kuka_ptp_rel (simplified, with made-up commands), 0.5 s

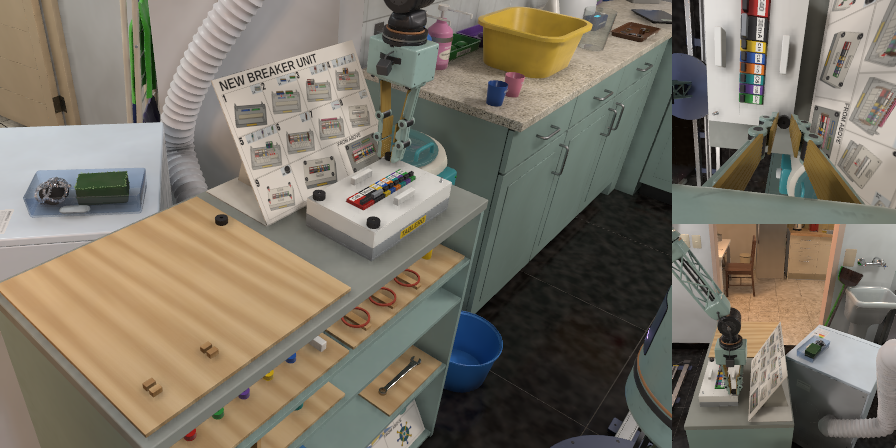R joints -3 37 110 0 32 -86, 748 39 932, 0 0 -100, 100 -2 0, 24. Torso joints 126. Base. Camera 84 1038 1511, 52 -65 -55, -75 -65 6

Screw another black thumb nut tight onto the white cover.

PTP_REL {A1 -0.04, A2 -0.09, A3 0.22, A4 -0.17, A5 -0.28, A6 44.40}
GRIP(13.5)
